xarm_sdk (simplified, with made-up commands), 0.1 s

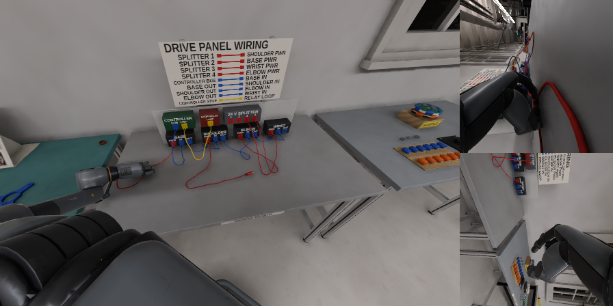R 523 -393 282, 66 -40 -63, 64 75 19, 17, tips 16 23 123, 26 69 125, 6 44 75, -13 40 67. L 343 645 5, 73 28 -63, -50 84 -20, 6, tips 17 -30 106, 25 -62 107, 6 -44 71, -13 -40 63. Base. Head 30 44. Camera 121 40 597, 62 36 -69, 50 -86 0
right.set_servo_cartesian([522.9, -392.9, 282.3, 163.4, 48.8, 126.9])
right.set_gripper_position(147)
right.move_thumb(16.3, 23.5, 123.4)
right.move_index(25.5, 69.0, 125.2)
right.move_middle(5.6, 44.0, 74.8)
right.move_ring(-13.1, 40.1, 66.7)
left.set_servo_cartesian([343.5, 644.9, 5.3, -161.9, 48.8, -135.7])
left.set_gripper_position(57)
left.move_thumb(17.0, -30.3, 105.8)
left.move_index(25.4, -62.5, 107.0)
left.move_middle(5.6, -43.9, 70.7)
left.move_ring(-13.2, -40.3, 63.3)
base.move(0.0, 0.0, 0.0)
head.move(30.2, 44.0)

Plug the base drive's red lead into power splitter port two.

right.set_servo_cartesian([523.0, -392.1, 282.7, 163.4, 48.9, 127.0])
right.set_gripper_position(148)
right.move_thumb(16.5, 23.6, 123.4)
right.move_index(25.6, 68.9, 125.2)
right.move_ring(-13.2, 40.1, 66.8)
left.set_servo_cartesian([342.8, 645.7, 2.4, -162.1, 48.7, -135.7])
left.set_gripper_position(32)
left.move_thumb(17.5, -31.6, 105.6)
left.move_index(25.4, -59.5, 107.0)
left.move_middle(5.6, -44.1, 68.2)
left.move_ring(-13.2, -40.3, 60.9)
head.move(30.0, 44.0)
